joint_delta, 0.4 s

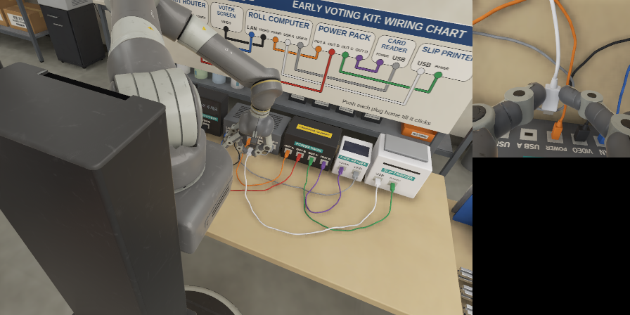R joints -45 78 -60 117 -59 -73 26, 534 -18 88, 9 11 -99, -19 98 9, 12, tips 0 -18 175, 30 100 175, 0 18 177, -30 95 176. Torso joints 929. Base. Camera -259 -245 775, 71 25 -66, 38 -92 6

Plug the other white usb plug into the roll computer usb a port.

R548539516394484525581488t500510496i500500500m500483494r500500500 B500500500
